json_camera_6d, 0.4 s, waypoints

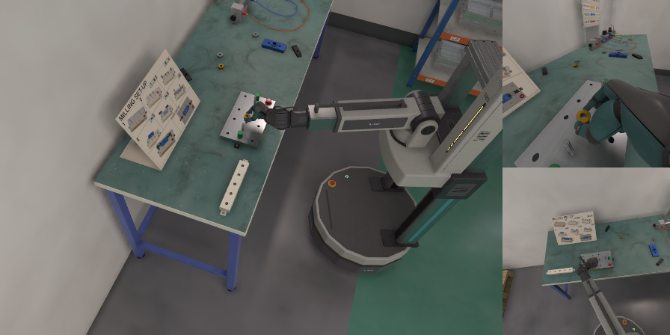R -16 -227 1766, -71 31 63, 15 -81 56, 6, tips 17 29 122, 15 67 123, 7 32 71, -8 29 65, -17 31 57. Base. Camera 1415, 7 -55 -83
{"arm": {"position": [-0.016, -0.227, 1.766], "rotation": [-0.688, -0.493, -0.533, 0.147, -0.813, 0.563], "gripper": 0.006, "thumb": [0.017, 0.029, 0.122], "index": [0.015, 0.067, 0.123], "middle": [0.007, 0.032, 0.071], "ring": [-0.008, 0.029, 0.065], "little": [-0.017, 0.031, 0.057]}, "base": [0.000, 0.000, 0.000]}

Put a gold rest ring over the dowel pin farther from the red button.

{"arm": {"position": [-0.016, -0.222, 1.773], "rotation": [-0.701, -0.484, -0.523, 0.147, -0.817, 0.558], "gripper": 0.000, "thumb": [0.018, 0.034, 0.120], "index": [0.016, 0.061, 0.122], "middle": [0.007, 0.032, 0.072], "ring": [-0.008, 0.030, 0.065], "little": [-0.016, 0.031, 0.059]}, "base": [0.000, 0.000, 0.000]}
